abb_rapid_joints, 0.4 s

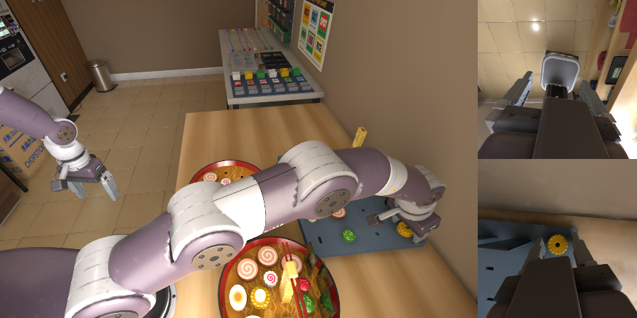R joints 66 63 3 54 2 35 -4, 326 -780 40, 19 -38 -91, -89 -45 0, 54. L joints -21 6 28 116 0 31 21, 341 77 78, 0 0 -100, 0 -100 0, 94. Torso joints 623. Base. Camera -52 -392 594, 74 10 -67, 10 -99 -3
T_ROB_R: MoveAbsJ [66.2,62.8,3.5,54.0,2.0,34.6,-4.2], vmax, fine, tool0;
T_ROB_R: g_MoveTo 54.2;
T_ROB_L: MoveAbsJ [-21.3,6.0,27.6,115.8,0.2,30.5,21.1], vmax, fine, tool0;
T_ROB_L: g_MoveTo 94.0;
Set_torso [623.2];
Set_base [0.0,0.0,0.0];

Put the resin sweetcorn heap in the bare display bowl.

T_ROB_R: MoveAbsJ [66.1,62.7,3.6,54.1,1.9,34.3,-4.2], vmax, fine, tool0;
T_ROB_R: g_MoveTo 20.6;
Set_base [0.1,0.0,0.0];
